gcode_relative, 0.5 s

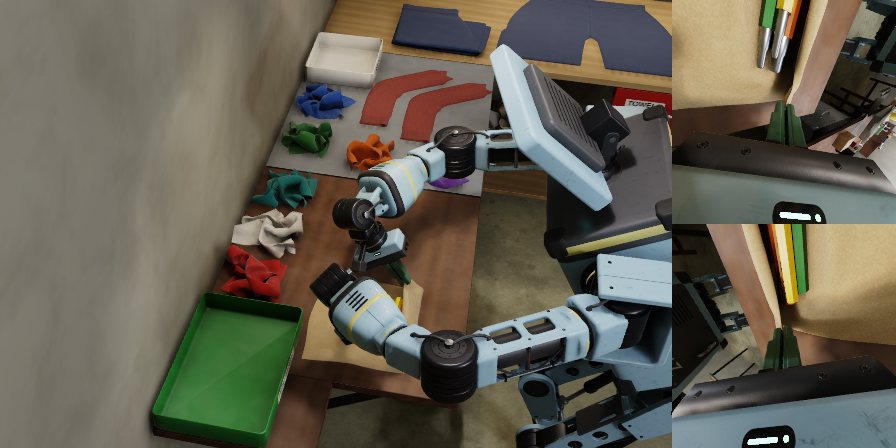R 473 19 50, -59 0 -81, 81 0 -59, 2. L 473 236 49, -59 0 -81, -81 0 59, 2. Base. Camera 399 1349 1387, 13 -74 -67, -98 -20 3

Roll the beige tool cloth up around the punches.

T1 G91 G1 X4.6 Y0.0 Z-2.9 A0.0 B1.3 C0.1 S2.9
T2 G91 G1 X3.8 Y0.5 Z-2.0 A0.0 B1.3 C0.0 S2.9
